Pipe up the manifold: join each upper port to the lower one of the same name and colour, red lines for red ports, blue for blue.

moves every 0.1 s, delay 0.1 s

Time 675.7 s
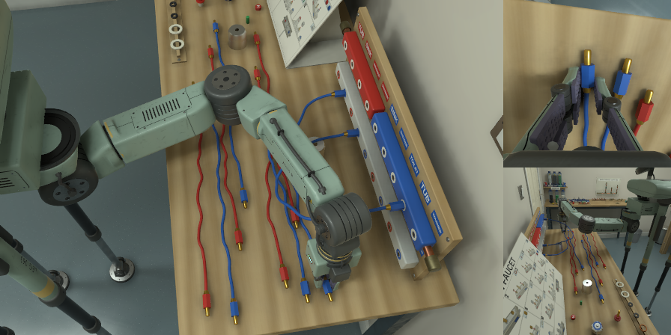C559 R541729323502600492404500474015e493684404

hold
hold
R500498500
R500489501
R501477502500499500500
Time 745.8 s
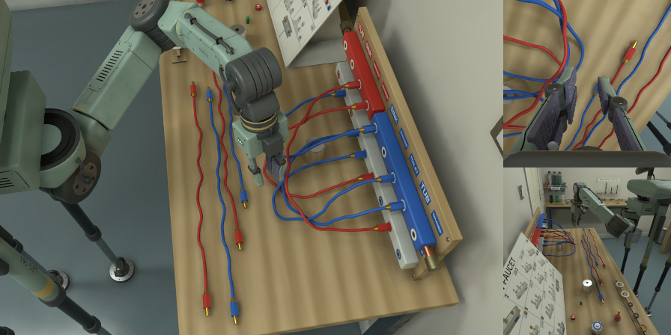C559 R509699367510598485413501450026e453672444

R481542514501522501500
R490532507501514501500
R495521503501508501500
R498511502
R499505501
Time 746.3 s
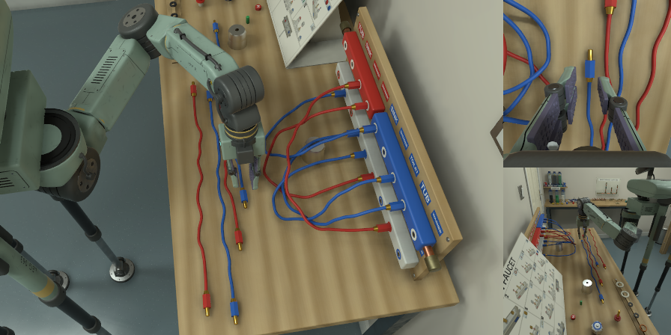C559 R500718374503599484401500484026e444686451

R500501500500500500500
hold
hold
R500507501
R500515501
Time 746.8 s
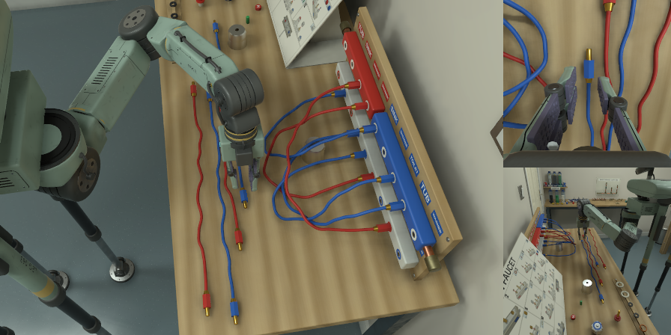C559 R500719375503599485401500484026e444687451

R500518501e496507502
R501517501
R500513500
R500509500
R500504500
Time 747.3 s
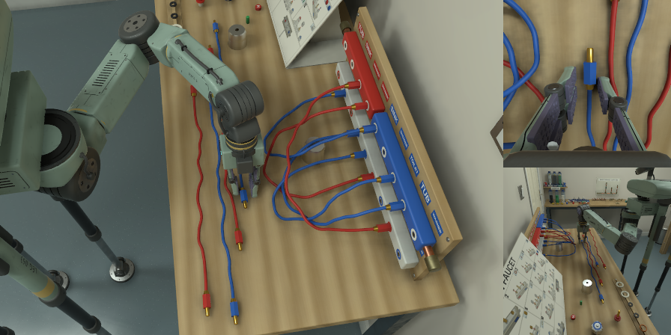C559 R500728375503599484401500484026e443691452

hold
hold
R500501500
hold
R500501500
hold
hold
R500501500500500501474
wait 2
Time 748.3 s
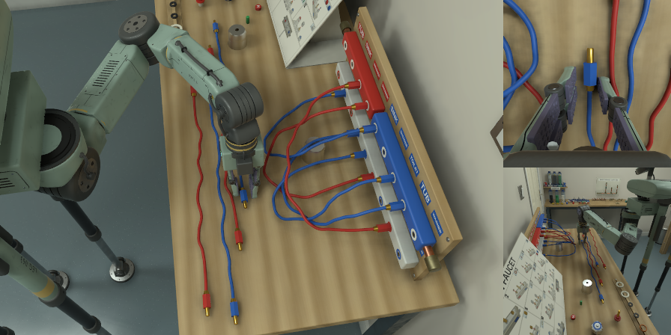C559 R500729375503599485401500484026e443692452

hold
hold
hold
hold
hold
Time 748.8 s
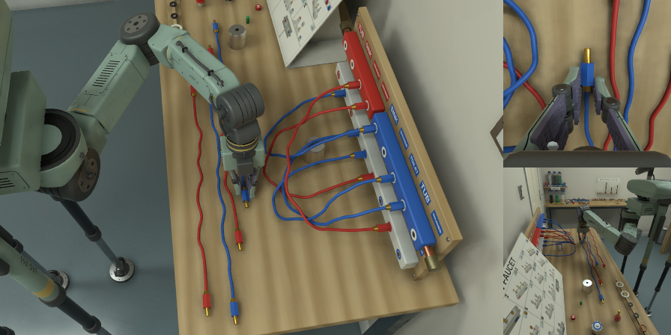C559 R500729375502599485401500484014e443692452

R500495498
R501484494
R502473486
R504464475e523472487
R506466461e533467479
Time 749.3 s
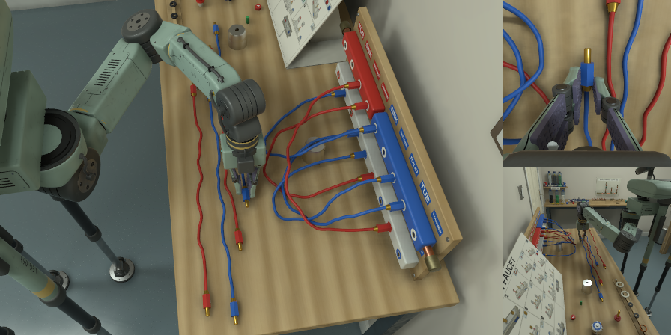C559 R500722372502599485401500484014e446688450

R508477448e541472472
R511489443499496499500e542477467
R514496444499488499500e538478465
R519499452499480500500e531478466
R526500463499473500500e523478469
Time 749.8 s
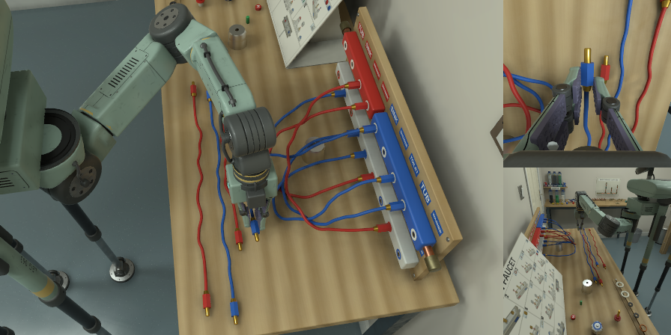C559 R505711345504599485403500477014e467673434

R531500475500470499500
R534499483500469499500e517493477
R536500489500467499500e517501480
R536501494500468499500
R536500496500468499500
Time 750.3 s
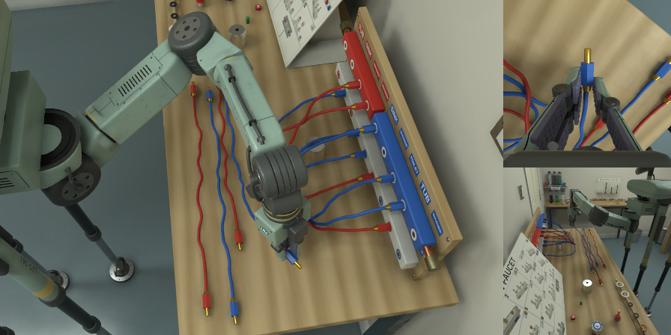C559 R522711331510599489429500429014e479666419

R536499498500469499500e514504482
R537501499500469499500e515508481
R538504500500469499500e513501478
R540505500500469499500e512498476
R543507501500469499500e513499473
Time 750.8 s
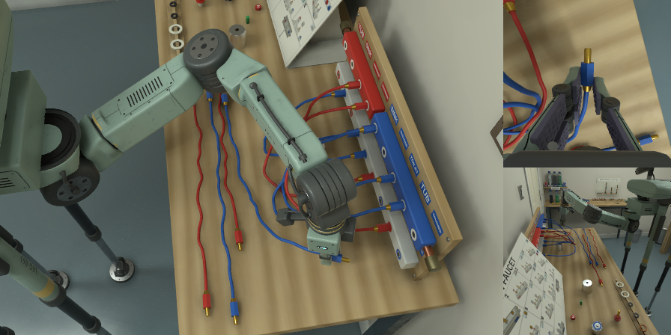C559 R542712330515599497481500402014e486666408

R541511502500476499500e512503475
R535513503500487499500
R526512503
R516509503
R509506502
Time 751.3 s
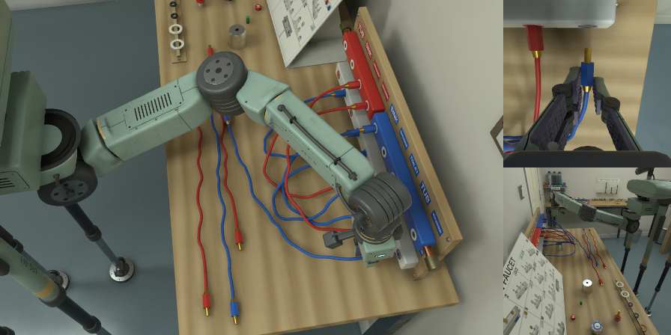C559 R561717331515599502516500401014e492668396

hold
hold
hold
R503500501500499500500
R506501501500498500500
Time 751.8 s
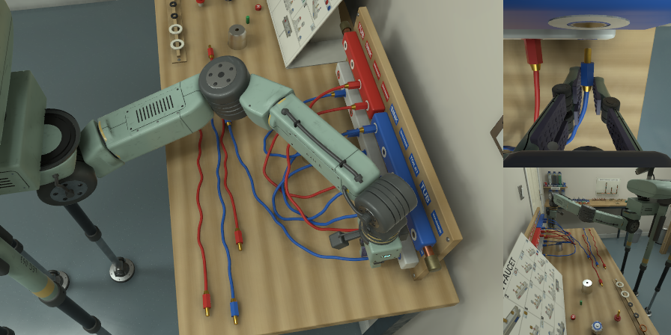C559 R564718331516599502516500401014e493670396

R507501501
R507501501
R507500501
R506500501
R504500501
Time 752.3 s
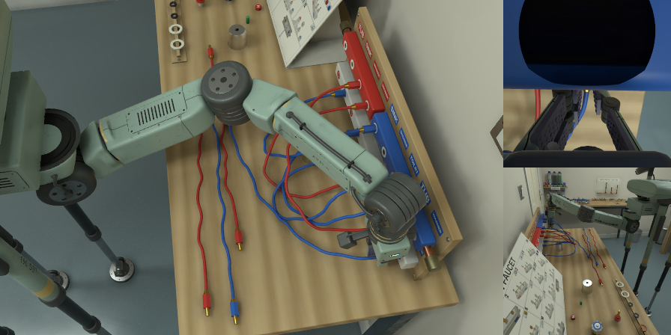C559 R567718332515599502517500401014e494670393

hold
hold
R510501502501500498500
R515501502501500497500
R513501502
R513501502
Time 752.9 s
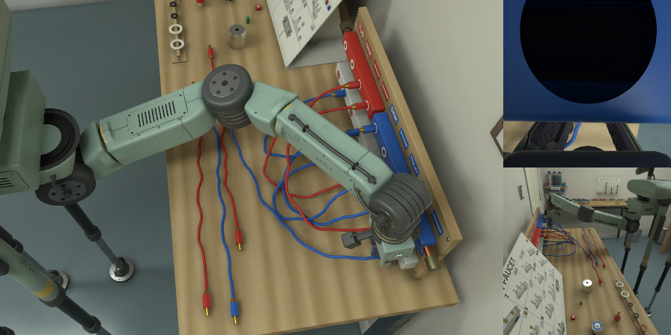C559 R569718332515599503517501401014e495671391

R511501502
R509500502
R504500501500499500500e500496498
R500500500500500501500
R499500500
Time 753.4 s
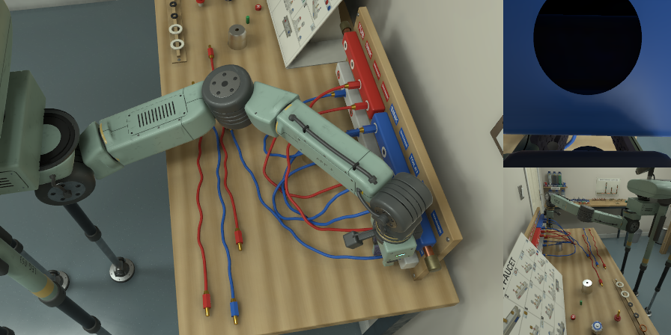C559 R570718332516599503517500402014e495671391

hold
hold
hold
R499500500500500501512
hold
hold
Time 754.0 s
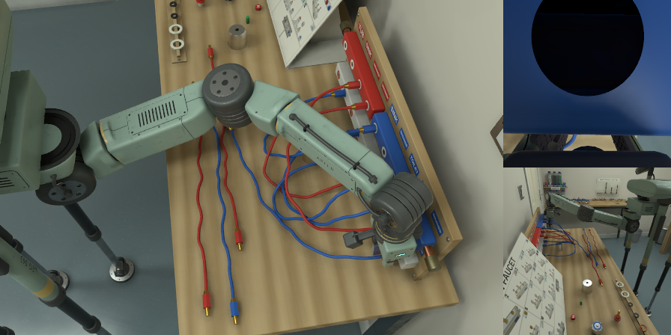C559 R570718332516599503517500401018e495670392

hold
R500499500
R496490500
R490478498
R482464494e493480500
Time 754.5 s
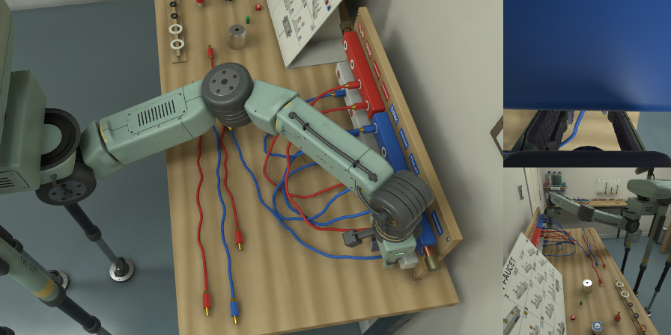C559 R569716332515599503517500401026e494670392

R477454488e491474496
R477451481500497500500e493474487
R477454477500495501500e494476482
R474464491500491501500e491479495
R471476512500487501500e486483516
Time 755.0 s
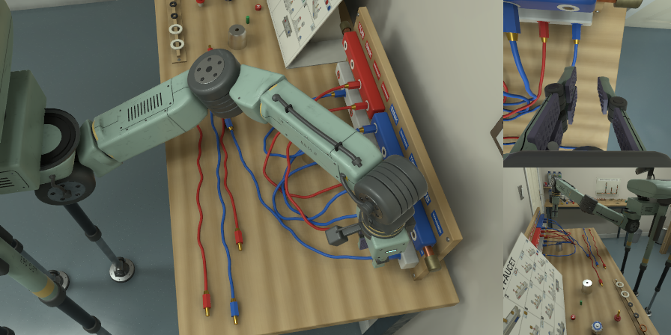C559 R556691323515599504522500403026e491657387

R469489534499483501500
R467499549499479501500e483502549
R468505556500477502500e480508553
R470507559500475502500e473504551
R470507557499474502500e468500547
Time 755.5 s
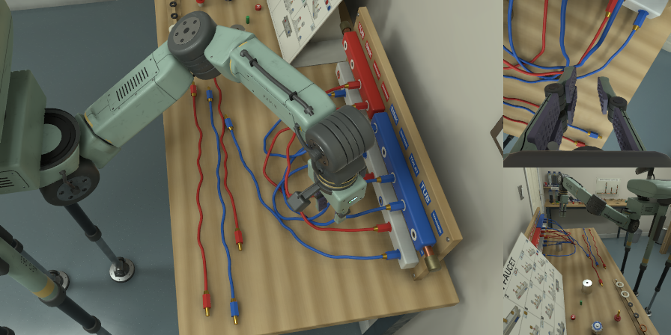C559 R539688345512599508556500417026e481654407

R469507557499474502500e464500544
R470508558499473502500e461501541
R470508558499472502500e458502539
R469508558499473502500e455502536
R469507556499474501500e454503532
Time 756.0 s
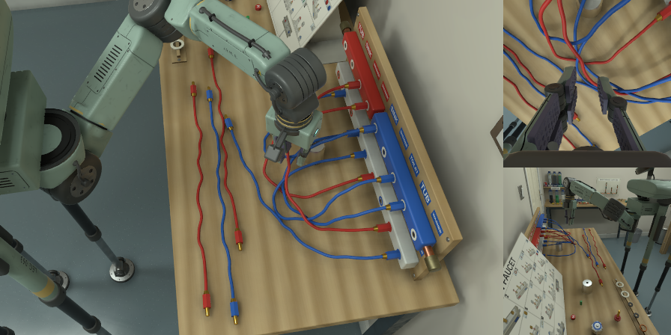C559 R522692376506599510589499454026e460654431

R469508558499473501500e451505529
R469509558499473502500e451506525
R469514555499475503500e453508521
R469522551500476504500
R470534542499478507500
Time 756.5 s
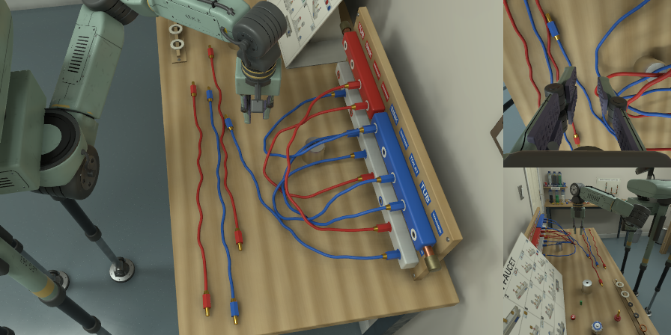C559 R505698406498600509600501501026e433657446

R474541531498480509500e473508508
R481540519498484509500e483504504
R487531509499490507500
R492521503499495504500
R496513502499497503500
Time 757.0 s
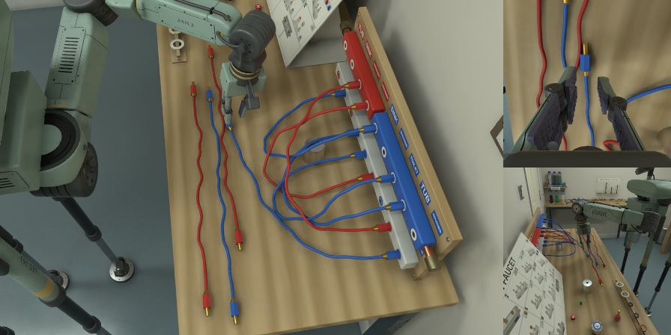C559 R494717418483598503594515530026e421663450

R498506501
hold
hold
hold
R500507499
R499514499
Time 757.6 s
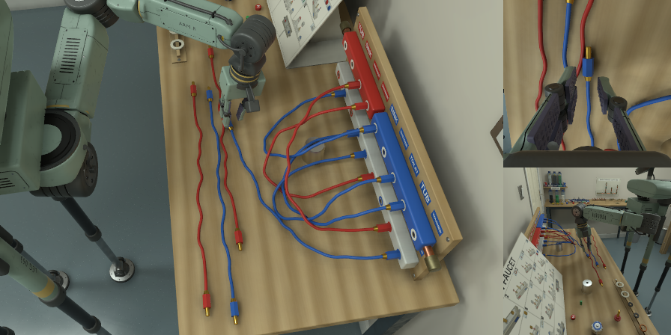C559 R493719418481598502593517531026e421664451

R498518499
R497517499
R498513499500500499500
R499509499
R499505500
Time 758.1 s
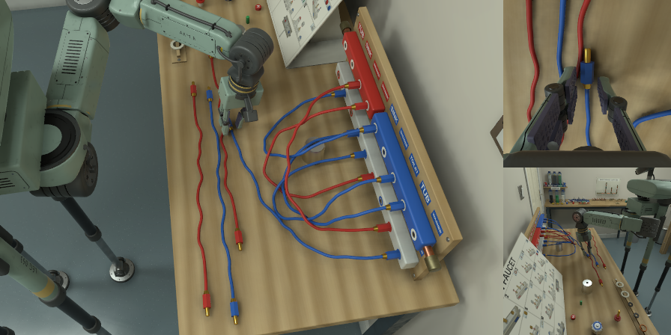C559 R492727418481598502593517531026e420668453

hold
hold
hold
R500499500500500500474
hold
R500500500
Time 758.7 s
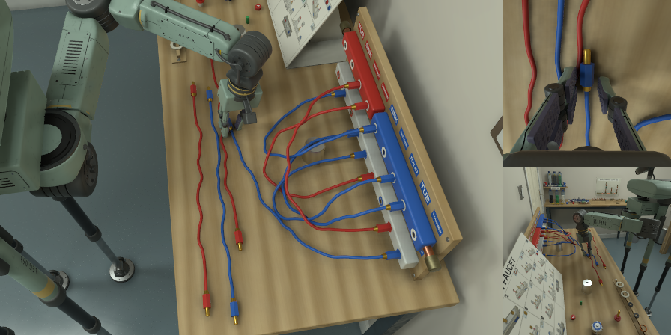C559 R492728418482598502594517531025e420669453

hold
hold
hold
hold
hold
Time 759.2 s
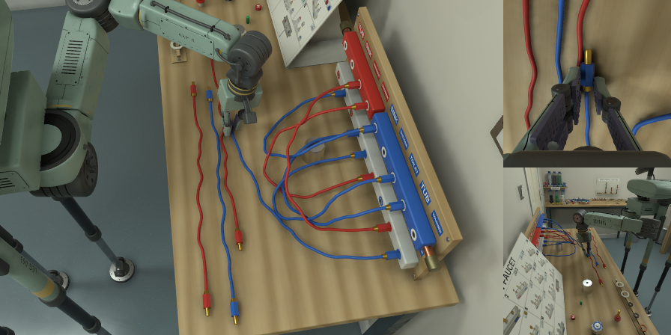C559 R492728418482598502593517531015e420669453

R501495500
R504484499500500499500
R508469499501504496500e502484494
R512455497502512493500e501480493
R517449491502518492500e506481492
